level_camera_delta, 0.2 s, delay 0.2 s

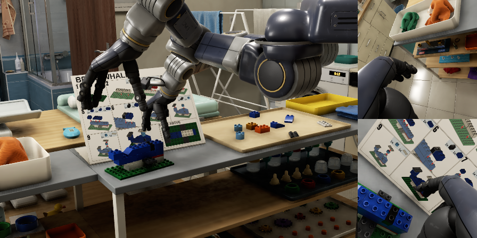R -80 381 1336, 1 100 -1, -59 1 81, 96, tips 15 -12 123, 24 106 124, 6 105 125, -10 41 66, -21 39 60. L -130 195 890, 0 100 0, 92 0 -39, 96, tips 15 12 123, 21 -106 124, 4 -106 125, -13 -107 122, -28 -104 102. Base. Camera 487, -1 25 97, 100 3 0

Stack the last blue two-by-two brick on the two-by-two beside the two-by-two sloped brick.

R516494513500505500485t500511501i500484501m500489500r500500499l501500499 L500500500 B500500500
